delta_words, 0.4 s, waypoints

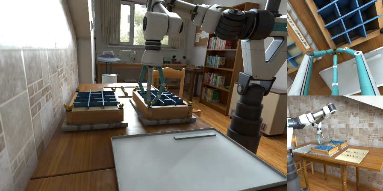R 34 196 633, 0 100 1, 77 1 -64, 13, tips 0 -13 200, 13 4 200, -10 7 200. Base. Camera 288, 1 26 97, 100 -5 0

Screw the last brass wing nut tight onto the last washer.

R right 33 up 7 near 2 tipnear 4 ccw 2 tipright 4 open 19t500487499i509509499m490506500 B500500500
